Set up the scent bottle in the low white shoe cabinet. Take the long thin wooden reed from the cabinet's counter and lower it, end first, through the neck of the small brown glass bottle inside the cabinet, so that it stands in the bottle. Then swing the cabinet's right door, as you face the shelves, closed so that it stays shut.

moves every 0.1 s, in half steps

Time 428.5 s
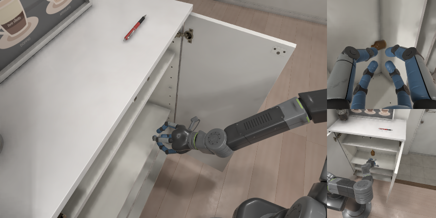C553 R505692361427556540502561420026t500479647i521500647m500521647r479500647e620602334

R653508510500508494500e620488401
R653508510502508496500e618496389
R653508510504510498500e615506375
R653508510504510500500e609518364
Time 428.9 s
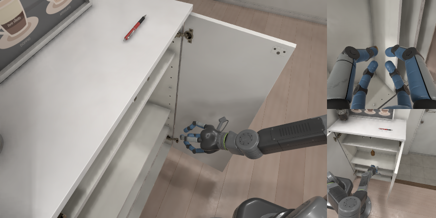C553 R531693363431557545499561421026t500479647i521500647m500521647r479500647e641601316

R653508510504510502500e600528352
R655510510504510502500
R655510512504510504500
R655510512504510504500
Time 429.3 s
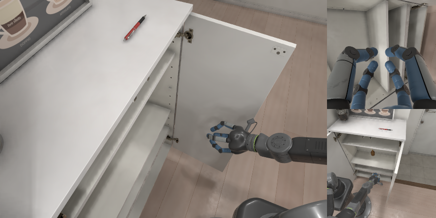C553 R557695364433555550493563423026t500479647i521500647m500521647r479500647e656607290

R653508514502508504500
R653508514500508502500
R653508518498506500500
R653508522496504500500
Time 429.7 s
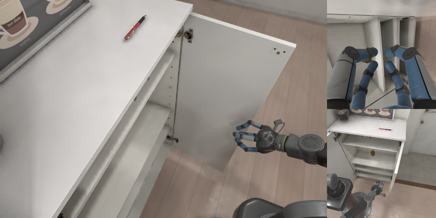C553 R583696367435554553490563423026t500479647i521500647m500521647r479500647e661614267

R649508532494502498500e499502470
R644508546492500498500e498490508
R629508567488498496500e498484552
R612506590486496495500e497490586
